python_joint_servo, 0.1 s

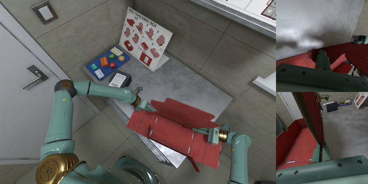R joints 53 33 -36 61 151 -107 123, 538 -173 892, -14 93 -33, 99 15 0, 5. L joints 103 45 -120 103 125 -28 40, 507 103 885, 16 -67 -73, -8 -74 67, 0. Torso joints 289. Base. Camera 253 7 1670, 38 26 -89, 51 -86 -4
right.servo_j([0.917, 0.574, -0.634, 1.066, 2.643, -1.875, 2.155])
right.gripper.move(0.005)
left.servo_j([1.804, 0.786, -2.095, 1.806, 2.180, -0.492, 0.706])
left.gripper.move(0.000)
torso.move(0.289)
base.move(0.000, 0.000, 0.000)

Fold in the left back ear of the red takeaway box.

right.servo_j([0.913, 0.574, -0.635, 1.068, 2.630, -1.867, 2.152])
right.gripper.move(0.001)
left.servo_j([1.963, 0.693, -2.297, 1.907, 1.876, -0.313, 0.994])
